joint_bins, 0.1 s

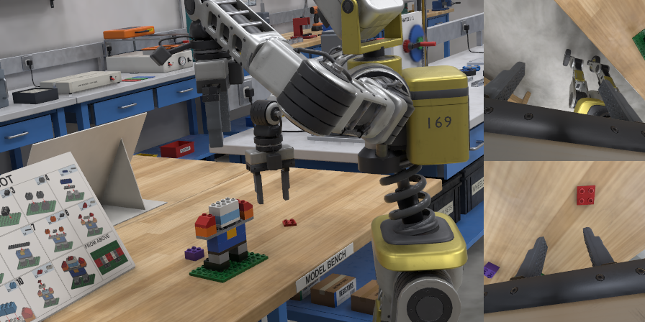R joints 79 88 -100 134 -105 76 -63, 277 -325 90, 0 0 -100, -94 -35 0, 54. L joints 126 69 -87 117 -60 115 -124, 311 290 380, 0 0 -100, 0 -100 0, 110. Torso joints 480. Base. Camera 144 1558 628, 10 -97 -23, -99 -9 -8

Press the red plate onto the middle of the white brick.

125 138 122 126 123 119 126 126 129 127 128 127 129 129 128 255 126 128 128 128
